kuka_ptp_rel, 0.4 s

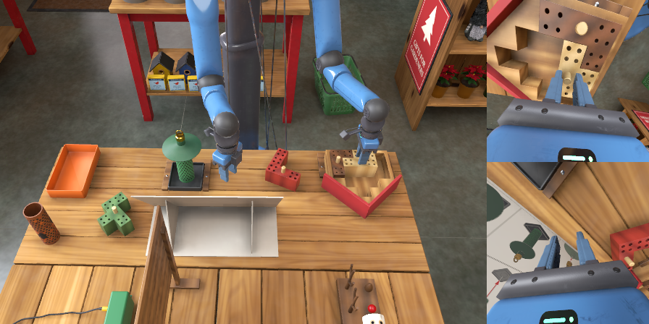R joints 9 7 106 0 -113 -42, 466 -278 119, 1 0 -100, -54 84 -1, 34. L joints -4 19 84 0 -104 73, 553 187 93, 0 0 -100, -94 34 0, 24. Torso joints 802. Base. Camera 1309 -553 1201, -61 24 -76, 37 93 0

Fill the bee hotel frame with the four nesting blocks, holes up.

R: PTP_REL {A1 6.81, A2 0.93, A3 10.94, A4 0.21, A5 -0.85, A6 8.48}
L: PTP_REL {A1 -4.17, A2 1.18, A3 6.71, A4 -0.12, A5 -8.26, A6 -4.88}
L: GRIP(33.8)
